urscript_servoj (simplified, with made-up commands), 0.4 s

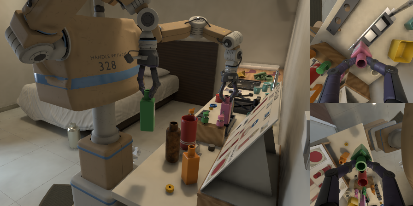R joints 131 -2 -98 115 -63 33 53, 251 -32 335, 0 0 -100, -93 36 0, 19, tips 0 -19 145, 0 17 145. L joints 111 51 -131 74 -69 19 -23, 417 499 194, 0 0 -100, 70 72 0, 19, tips 0 18 145, 0 -18 145. Torso joints 590. Base. Camera 625 -621 544, -48 81 -33, 86 51 1
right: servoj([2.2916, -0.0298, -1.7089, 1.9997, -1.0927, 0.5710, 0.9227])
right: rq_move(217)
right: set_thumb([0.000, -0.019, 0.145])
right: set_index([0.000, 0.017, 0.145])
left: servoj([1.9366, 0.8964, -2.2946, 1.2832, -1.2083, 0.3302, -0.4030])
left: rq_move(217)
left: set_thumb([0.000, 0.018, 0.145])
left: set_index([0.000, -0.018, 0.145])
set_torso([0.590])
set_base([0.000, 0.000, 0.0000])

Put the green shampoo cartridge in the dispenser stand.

right: servoj([2.2918, -0.0303, -1.7089, 1.9989, -1.0929, 0.5715, 0.9223])
right: rq_move(247)
right: set_thumb([0.000, 0.002, 0.136])
right: set_index([0.000, -0.011, 0.131])
left: servoj([1.8725, 0.9056, -2.2368, 1.2465, -1.2115, 0.3114, -0.4340])
left: rq_move(247)
left: set_thumb([0.000, -0.001, 0.137])
left: set_index([0.000, 0.010, 0.132])
set_base([0.000, 0.000, 0.0001])
